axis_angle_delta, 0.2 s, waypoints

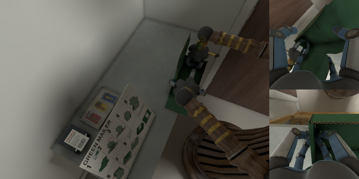R 559 -156 21, 3 -7 -100, 45 89 -5, 10, tips 0 -17 175, 13 2 173, 4 13 172, -13 -4 172. L 466 68 100, 25 -65 -72, -23 68 -69, 157, tips 0 90 179, 85 0 179, 0 -86 179, -90 0 179. Base. Camera 274 614 972, 40 -31 -86, -70 -71 -7

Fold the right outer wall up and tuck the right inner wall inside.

right position: -0.2 0.1 -1.1; rotation: -0.22 0.59 -0.78 0.3; gripper: 0.0; thumb: 0.0 1.8 -1.2; index: -2.5 -0.2 -1.8; middle: -0.3 -2.3 -1.6; ring: 2.3 0.4 -1.7
left position: -2.8 2.0 2.5; rotation: -0.01 0.40 -0.91 3.8; gripper: 17.1; thumb: 0.0 0.7 0.0; index: 1.2 0.0 0.0; middle: 0.0 -1.1 0.0; ring: -0.9 0.0 0.0
base: 0.0 0.0 0.0
